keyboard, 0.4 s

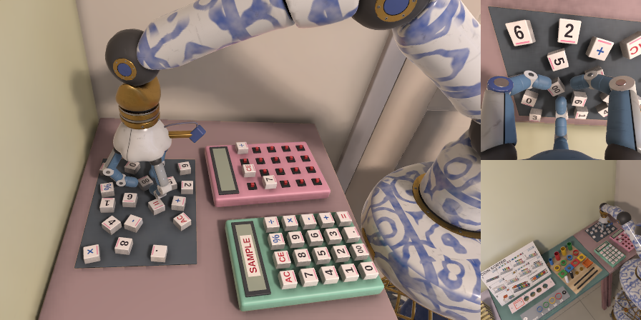R -118 490 457, 1 100 0, -33 0 -94, 31, tips 0 -24 132, 20 11 132, -20 12 132. Base. Camera 505, 7 67 74, 99 -11 0

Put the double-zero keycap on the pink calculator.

> f1 x9 thumb 0 6 0 index -4 -2 0 middle 5 -2 0
